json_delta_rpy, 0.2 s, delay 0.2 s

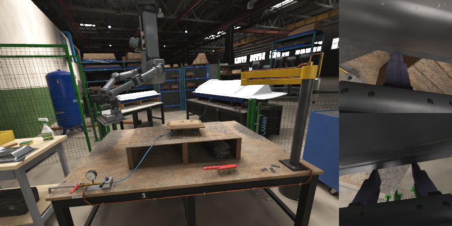R 561 -256 1120, -1 -4 -100, 100 3 -1, 60. L 549 177 1117, -1 4 -100, -100 -4 1, 0. Base. Camera 893 1630 1507, -55 -80 -24, -82 57 -6

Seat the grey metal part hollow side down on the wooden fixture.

{"base": {"forward": -39.5, "left": -0.8, "turn_left": 0.0}}
